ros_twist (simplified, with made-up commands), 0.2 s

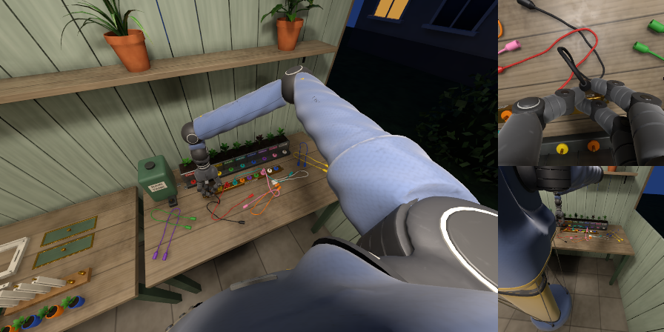R 669 -48 969, -12 -1 -99, 20 98 -4, 0, tips 0 -6 174, 15 21 178, -15 2 175. Base. Camera 131 -36 1735, 61 -26 -75, -40 -92 0

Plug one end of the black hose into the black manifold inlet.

twist: {linear: {x: 0.120, y: 0.001, z: 0.007}, angular: {x: -0.12, y: 0.99, z: -0.74}}
gripper: {position: 0.000}
thumb: {thumb_x: 0.000, thumb_y: 0.000, thumb_z: 0.000}
index: {index_x: 0.000, index_y: 0.000, index_z: 0.000}
middle: {middle_x: 0.000, middle_y: 0.000, middle_z: 0.000}
cmd_vel: {linear: {x: 0.000, y: 0.000}, angular: {z: 0.00}}
